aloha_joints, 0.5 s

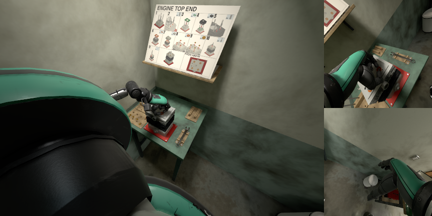R joints 18 73 28 112 78 -103 14, 378 -440 493, 0 0 -100, 100 0 0, 96, tips 15 -12 123, 21 106 124, 4 106 125, -13 107 122, -28 104 102. L joints -41 55 30 131 63 -53 -3, 352 330 196, 6 -4 -100, -93 35 -7, 5, tips 18 -32 107, 18 -60 108, 6 -44 67, -10 -41 60, -21 -41 54. Torso joints 406. Base. Head 43 45. Camera 63 55 641, 51 48 -71, 68 -73 -1
[-0.715, 0.960, 0.524, 2.281, 1.094, -0.931, -0.050, 0.05, 0.018, -0.032, 0.107, 0.018, -0.060, 0.108, 0.006, -0.044, 0.067, -0.010, -0.041, 0.060, -0.021, -0.041, 0.054, 0.308, 1.269, 0.494, 1.963, 1.354, -1.796, 0.243, 1.00, 0.015, -0.012, 0.123, 0.021, 0.106, 0.124, 0.004, 0.106, 0.125, -0.013, 0.107, 0.122, -0.028, 0.104, 0.102, 0.406, 0.000, 0.000, 0.000, 0.751, 0.784]

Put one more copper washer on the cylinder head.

[-0.714, 0.958, 0.511, 2.274, 1.088, -0.920, -0.053, 0.02, 0.018, -0.033, 0.106, 0.019, -0.056, 0.107, 0.006, -0.044, 0.066, -0.010, -0.042, 0.059, -0.022, -0.040, 0.054, 0.308, 1.269, 0.494, 1.963, 1.354, -1.796, 0.243, 1.00, 0.015, -0.012, 0.123, 0.021, 0.106, 0.124, 0.004, 0.106, 0.125, -0.013, 0.107, 0.122, -0.028, 0.104, 0.102, 0.406, 0.000, 0.000, 0.000, 0.751, 0.784]
